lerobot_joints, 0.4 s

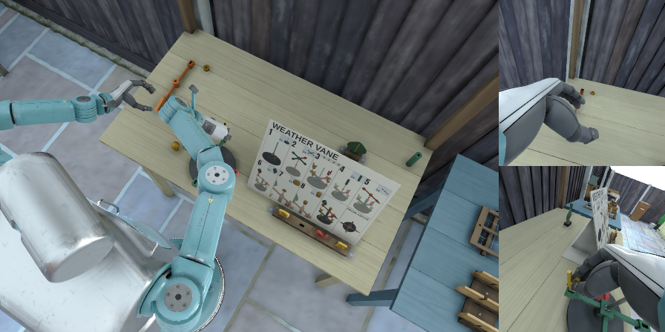R joints 75 -12 -92 51 44 -105 164, 538 -6 141, 38 5 -92, -3 -100 -6, 1, tips 15 36 124, 24 51 126, 7 53 125. L joints 46 70 -73 111 5 -27 135, 510 270 153, 38 -66 -65, -87 -50 0, 56, tips 15 -11 124, 21 -82 126, 4 -83 125. Torso joints 415. Base. Camera 117 -372 1266, 30 19 -94, 51 -86 -1
{"right_j1.pos": 74.9, "right_j2.pos": -12.4, "right_j3.pos": -91.6, "right_j4.pos": 51.5, "right_j5.pos": 43.6, "right_j6.pos": -105.3, "right_j7.pos": 163.7, "right_grip.pos": 1, "right_thumb_x.pos": 15.3, "right_thumb_y.pos": 35.9, "right_thumb_z.pos": 124.1, "right_index_x.pos": 23.8, "right_index_y.pos": 51.5, "right_index_z.pos": 125.6, "right_middle_x.pos": 6.6, "right_middle_y.pos": 52.7, "right_middle_z.pos": 125.2, "left_j1.pos": 45.9, "left_j2.pos": 69.5, "left_j3.pos": -73.0, "left_j4.pos": 110.8, "left_j5.pos": 4.7, "left_j6.pos": -27.3, "left_j7.pos": 135.2, "left_grip.pos": 59, "left_thumb_x.pos": 14.9, "left_thumb_y.pos": -11.2, "left_thumb_z.pos": 124.5, "left_index_x.pos": 21.3, "left_index_y.pos": -82.4, "left_index_z.pos": 125.6, "left_middle_x.pos": 4.2, "left_middle_y.pos": -82.6, "left_middle_z.pos": 125.5, "t1.pos": 414.8, "forward.pos": 0.0, "left.pos": 0.0, "turn_left.pos": 0.0}

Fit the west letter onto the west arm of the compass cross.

{"right_j1.pos": 74.3, "right_j2.pos": -13.3, "right_j3.pos": -91.8, "right_j4.pos": 49.2, "right_j5.pos": 43.2, "right_j6.pos": -104.6, "right_j7.pos": 163.4, "right_grip.pos": 0, "right_thumb_x.pos": 17.0, "right_thumb_y.pos": 48.7, "right_thumb_z.pos": 120.1, "right_index_x.pos": 21.8, "right_index_y.pos": 43.9, "right_index_z.pos": 122.7, "right_middle_x.pos": 6.2, "right_middle_y.pos": 46.4, "right_middle_z.pos": 122.3, "left_j1.pos": 46.0, "left_j2.pos": 69.5, "left_j3.pos": -73.0, "left_j4.pos": 110.7, "left_j5.pos": 4.7, "left_j6.pos": -27.4, "left_j7.pos": 135.2, "left_grip.pos": 59, "left_thumb_x.pos": 14.8, "left_thumb_y.pos": -11.3, "left_thumb_z.pos": 124.5, "left_index_x.pos": 21.2, "left_index_y.pos": -83.2, "left_index_z.pos": 125.5, "left_middle_x.pos": 4.2, "left_middle_y.pos": -82.6, "left_middle_z.pos": 125.5, "t1.pos": 414.8, "forward.pos": 0.0, "left.pos": 0.1, "turn_left.pos": 0.0}
